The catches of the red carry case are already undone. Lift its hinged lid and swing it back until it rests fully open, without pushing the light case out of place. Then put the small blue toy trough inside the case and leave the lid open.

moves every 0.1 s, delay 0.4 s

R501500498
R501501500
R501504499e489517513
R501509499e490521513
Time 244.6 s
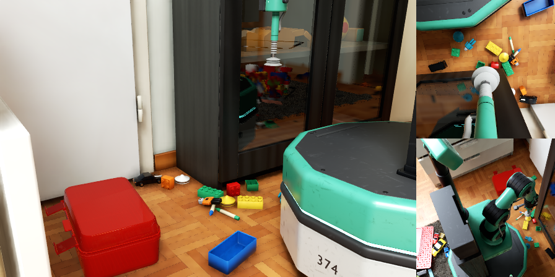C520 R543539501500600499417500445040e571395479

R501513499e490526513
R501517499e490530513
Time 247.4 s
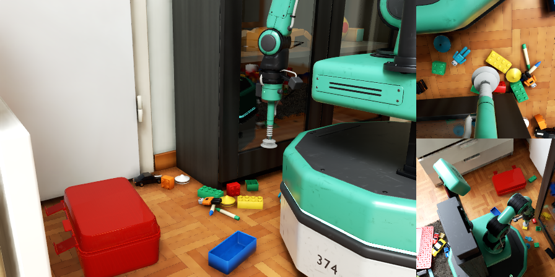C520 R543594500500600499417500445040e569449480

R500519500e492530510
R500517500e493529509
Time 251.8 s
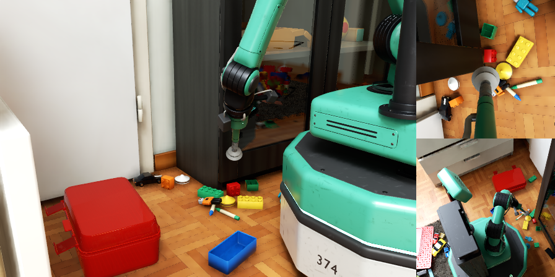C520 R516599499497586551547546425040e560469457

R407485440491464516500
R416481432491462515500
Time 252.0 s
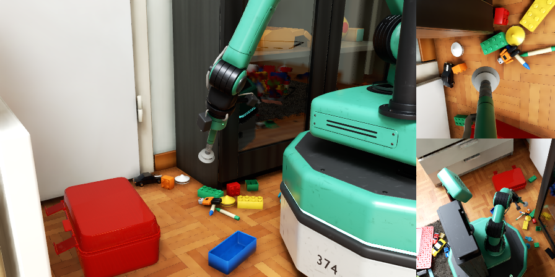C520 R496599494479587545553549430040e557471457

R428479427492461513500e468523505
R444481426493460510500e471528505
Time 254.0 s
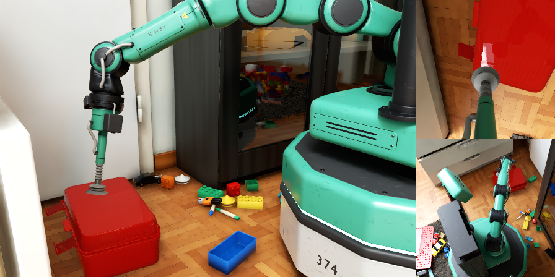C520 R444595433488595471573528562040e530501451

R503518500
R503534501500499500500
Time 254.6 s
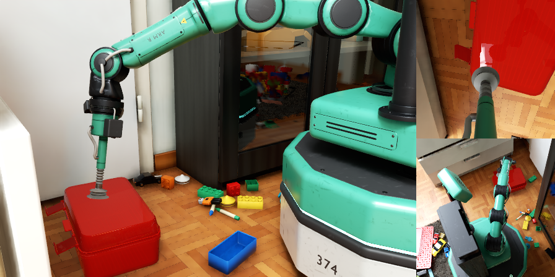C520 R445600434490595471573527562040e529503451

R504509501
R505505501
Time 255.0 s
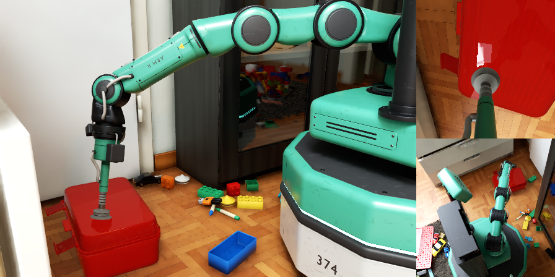C520 R445611434490595471573527563040e528514452

hold
hold
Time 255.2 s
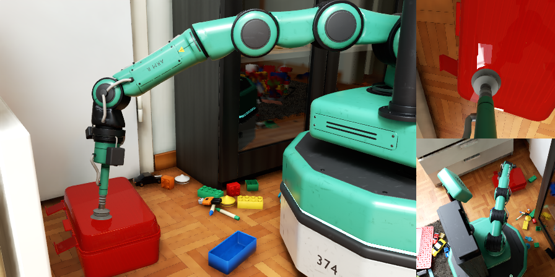C520 R444613434490595471573527563040e527515452

hold
hold
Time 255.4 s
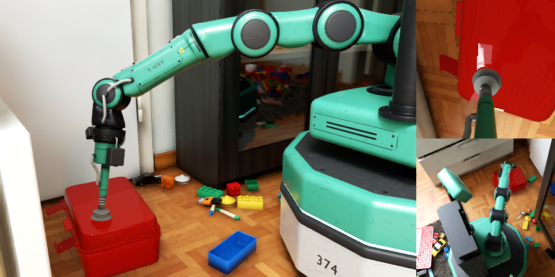C520 R444613434489595471573527563040e527515452

R504502500
hold
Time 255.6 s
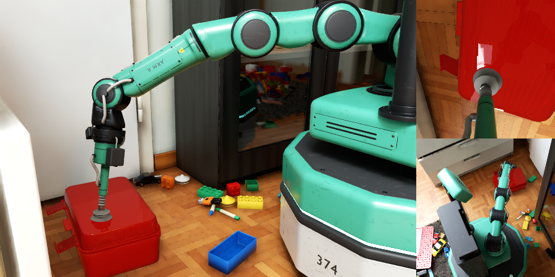C520 R444613434489595472573527563000e527515452

hold
hold
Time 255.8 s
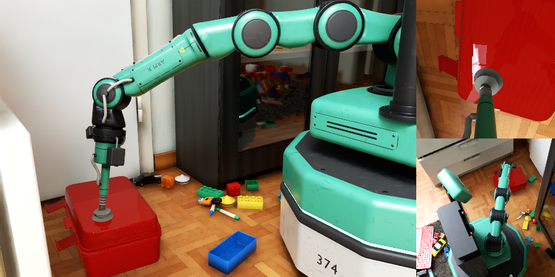C520 R445613435489596473573526563000e527516452

R504496499494500506500
R505490500491500511500
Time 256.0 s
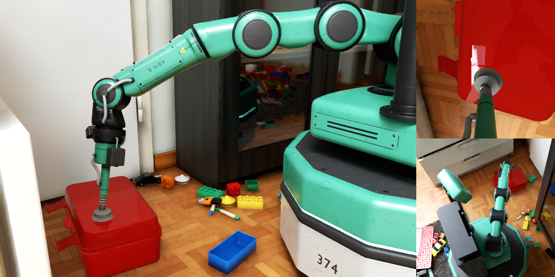C520 R445613435490596474573526564000e527516451

R506486502489500514500
R508485503489500515500
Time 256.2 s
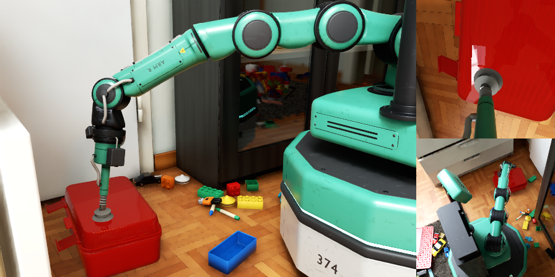C520 R445613435490596474573525564000e527516451

R510484504488500516500
R511485505488500517500
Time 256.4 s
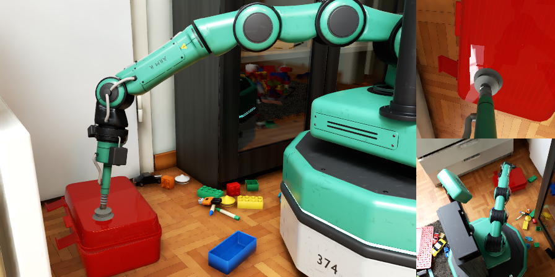C520 R445612435488595472572528564000e528513452

R512486505488500516500
R513487505488500516500e510502522
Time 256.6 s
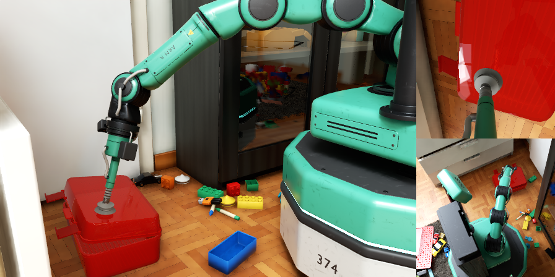C520 R446609435478592467568539562000e531503454

R514488505487499517500e508506523
R514489506487500518500
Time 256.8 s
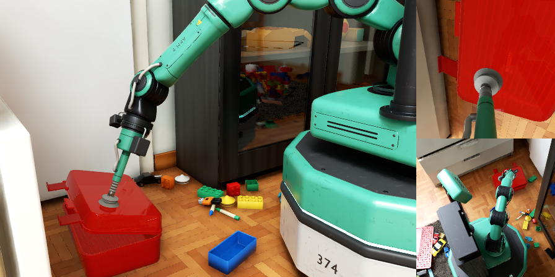C520 R448605436467586462563550559000e534495456

R515490506487500518500
R516492507487499518500
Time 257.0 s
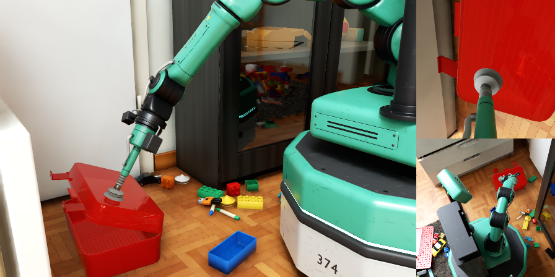C520 R451601438455578456555563555000e539491459

R517494507487499518500
R517495507488499518500
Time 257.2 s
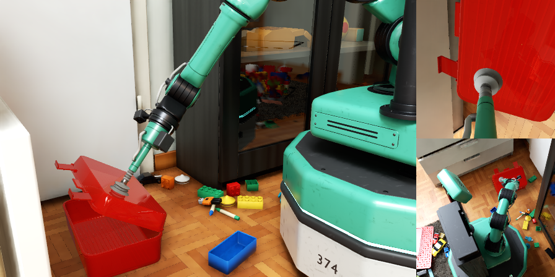C520 R454598440447569451546572551000e542489462

R517497507488499518500
R518499507488499518500
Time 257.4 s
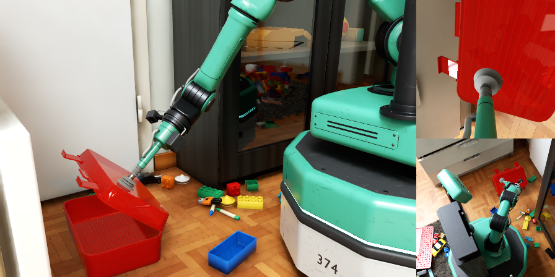C520 R456596441441561448539579548000e545489465

R518501507488499518500
R519503507488498518500
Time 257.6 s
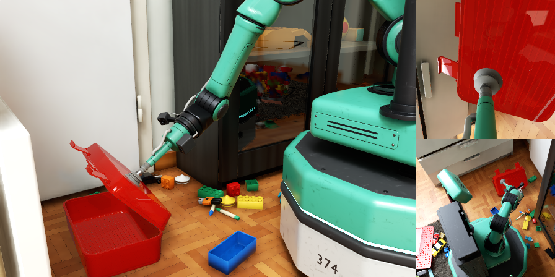C520 R459594443434550444529586542000e547491468

R519505506488498518500
R519507506488498519500
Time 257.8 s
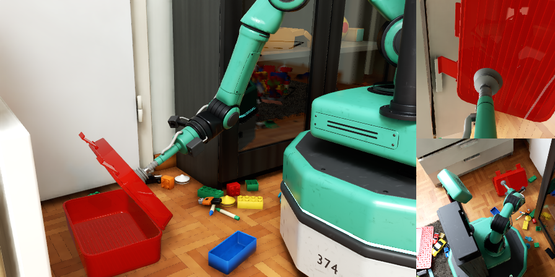C520 R462592445428538442519591537000e548494471

R519509506488498519500
R518511506488498519500
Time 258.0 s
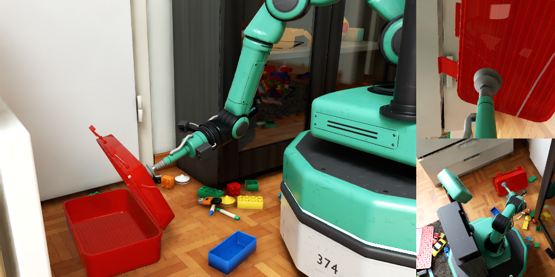C520 R467591447424522439505596529000e549499474

R518512505489498518500
R518514505489499518500
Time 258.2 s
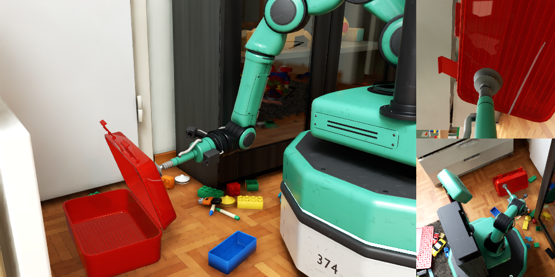C520 R470590449422509438493597523000e549505478

R516513503492499514530
R510511499
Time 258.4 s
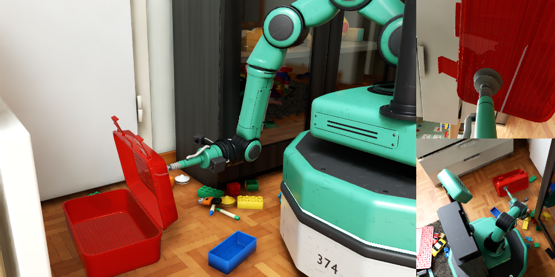C520 R474591451422495438481597516000e549514481

R505505497498498502500
hold
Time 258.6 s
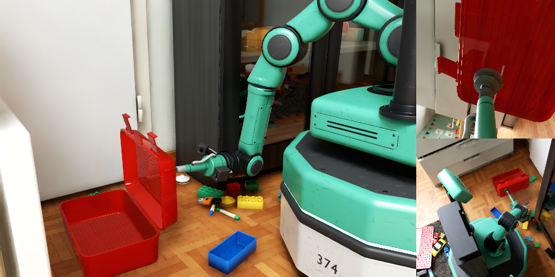C520 R476591453423483438470595511000e550525483

hold
hold
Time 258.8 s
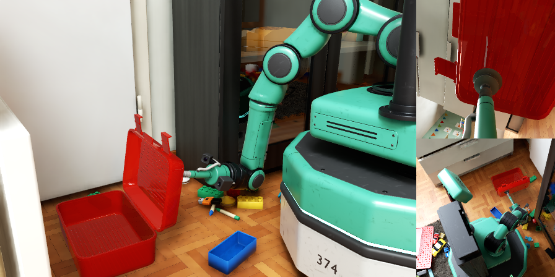C520 R480594454426470440459591505000e550535484

hold
hold
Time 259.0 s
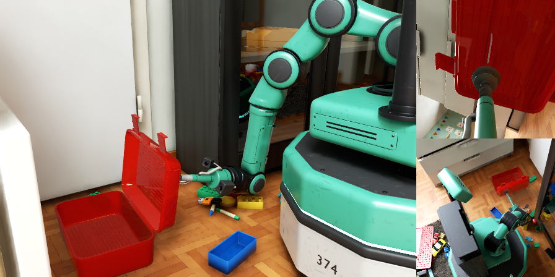C520 R480595454426469440459591504040e551537483

R501500501505500494500
R502501502511501489500
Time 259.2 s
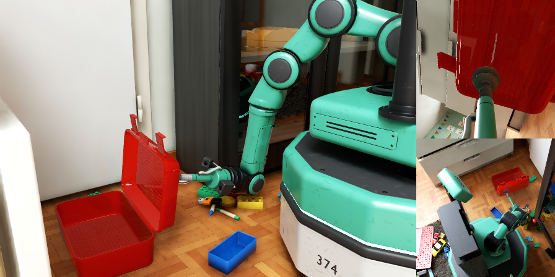C520 R480595454427469439458591504040e551537483

R503501504514501487500
R505503505514501487500
R507503507514501487500
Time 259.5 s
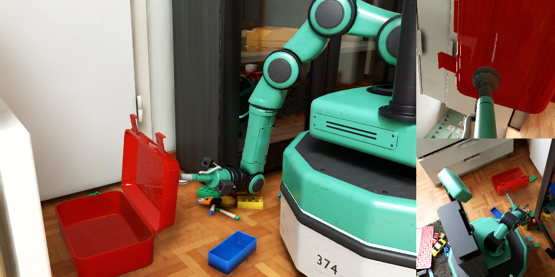C520 R480595453427470439459591504040e551537483

R508504507515500488500
R509505508515500488500
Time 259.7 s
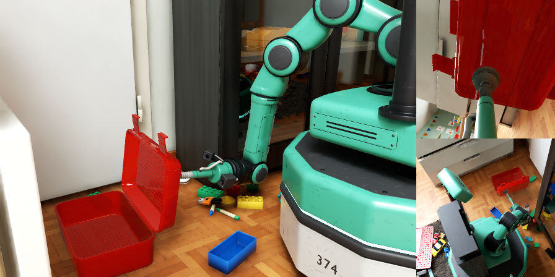C520 R481595454424482438468594513040e551530485

R510505508515500488500
R511506510516500489500
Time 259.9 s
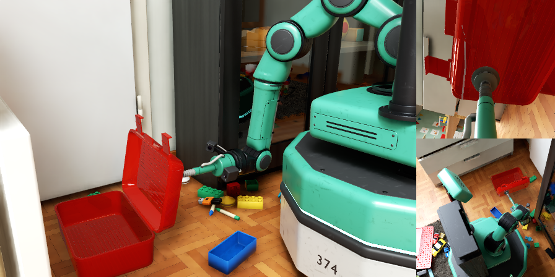C520 R482596456422496437477595522040e553521486

R512508511516499490500
R513511512517498492500
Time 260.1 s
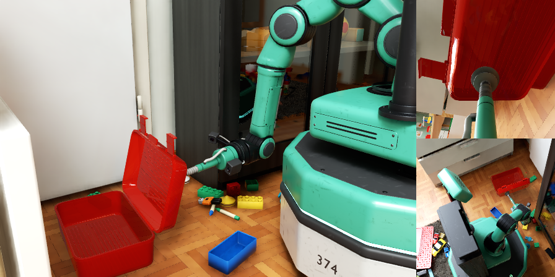C520 R484597457422510438486593533040e555513487

R514514512518497493500
R515518513518495496500
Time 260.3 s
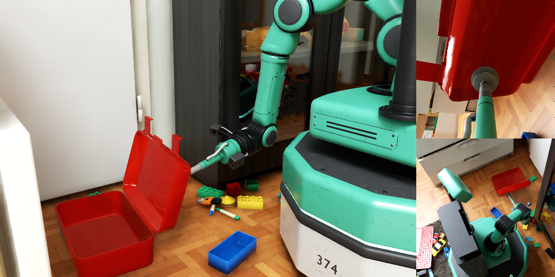C520 R486598459423523440494590543040e557505486

R514521514518494498500
R513525513517493500500
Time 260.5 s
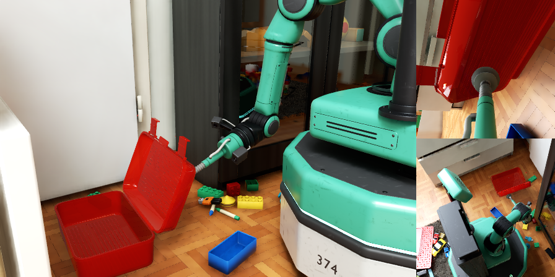C520 R489600462426535443500585553040e559499486

R511526511517492502500
R509527509516490502500
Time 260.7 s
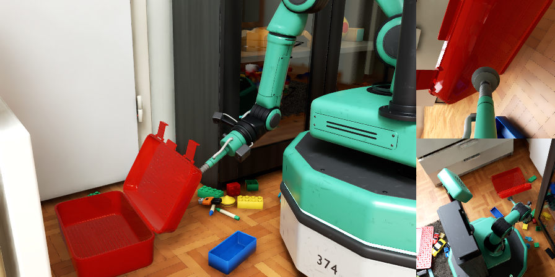C520 R491602464428543446502579561040e561495485

R507527508516490502500
R505527507516489501500
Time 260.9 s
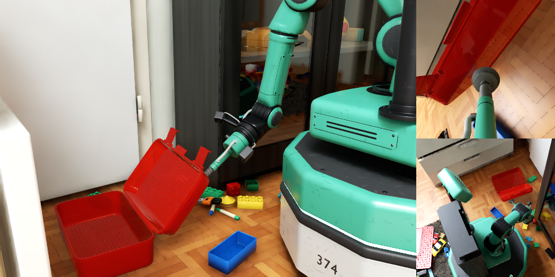C520 R494608468432553450499568573040e562494485

R503526505516489501500
R501523504515489500500
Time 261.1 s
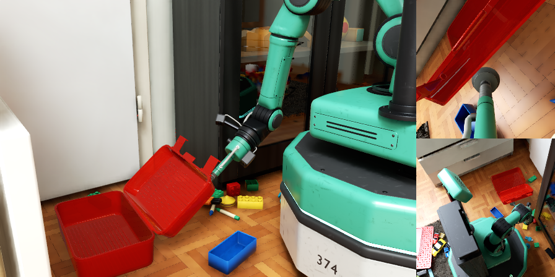C520 R496613470434557451495562579040e562496486

R504521504514489499500
R519512511510493498500
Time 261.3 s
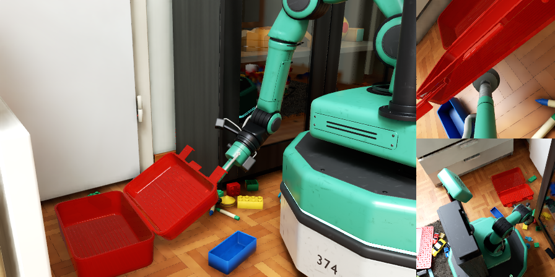C520 R498620472437563454486550586040e562498486

R535499518505498497500
R531477516
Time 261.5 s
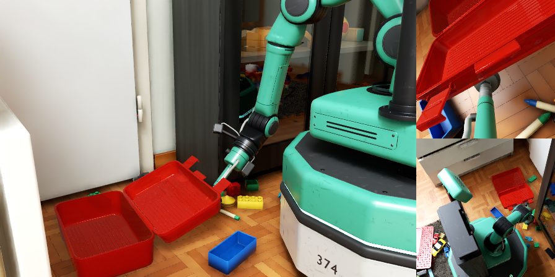C520 R498625473441568456479540589040e561501486

R515460508500501499500
R504456499499505495500
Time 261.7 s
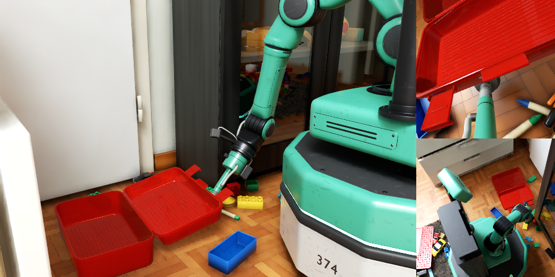C520 R499628474444571457473533591040e560502486

R501460492498510490500
R500465486498513487500
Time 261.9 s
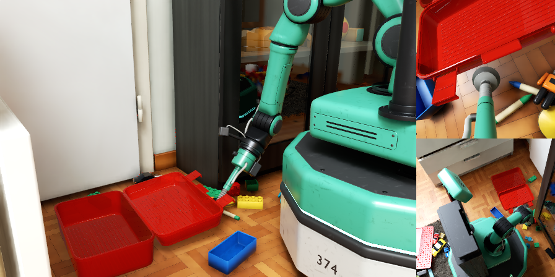C520 R507628479447574460473530591040e563501488

R499469480498514487500
R498473473498514487500
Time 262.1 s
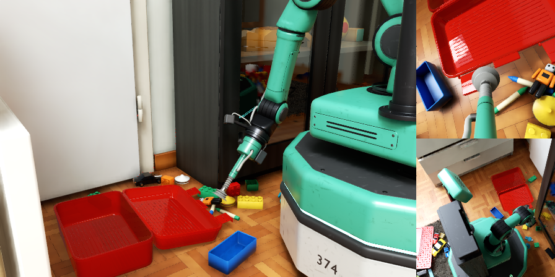C520 R509619480447575461474530592040e567493488

R498477466497514487500
R498480459497514487500
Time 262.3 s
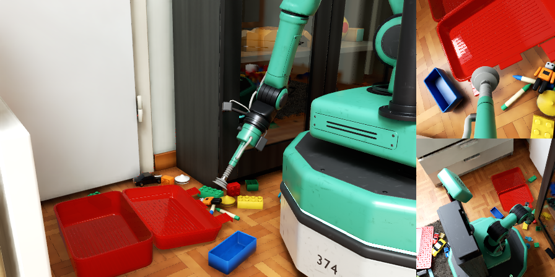C520 R510611478450579464485533593040e569484483

R499484453497514488500
R498488449498510491500
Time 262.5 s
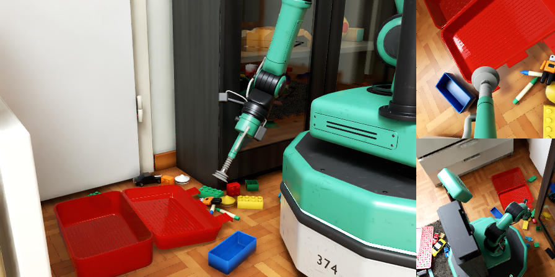C520 R509605474454583468498535594040e570475477

R498492449499506495500
R499496466499503498500
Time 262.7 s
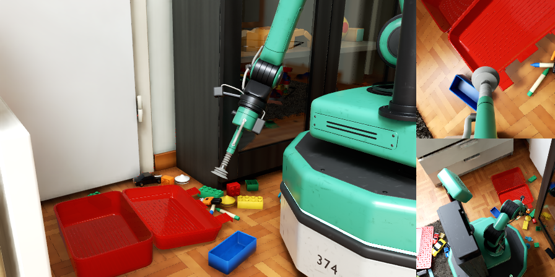C520 R509601469458586470507536593040e571469471

R501499486
hold
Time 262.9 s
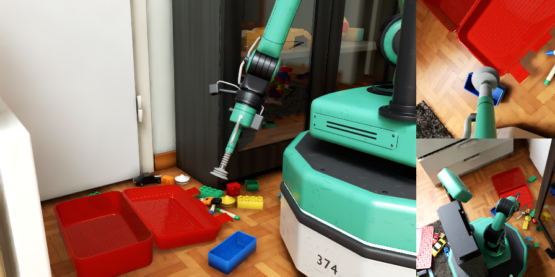C520 R508597459463589473520536591040e570464464

hold
hold
